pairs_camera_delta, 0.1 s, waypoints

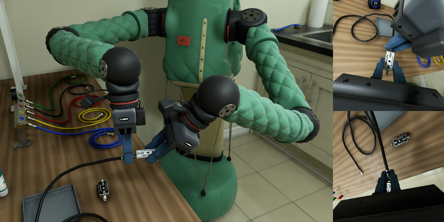R -89 106 679, 5 97 25, -12 -24 96, 10. L -35 98 680, -68 62 40, -14 -64 76, 24. Camera 534, -1 -89 -45

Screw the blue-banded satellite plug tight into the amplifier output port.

R: position x=+0 y=+1 z=-2 rotation rx=+15.1 ry=-1.2 rz=+2.3 grip=-10 | L: position x=+0 y=-2 z=+4 rotation rx=-30.7 ry=+2.7 rz=-3.6 grip=-24
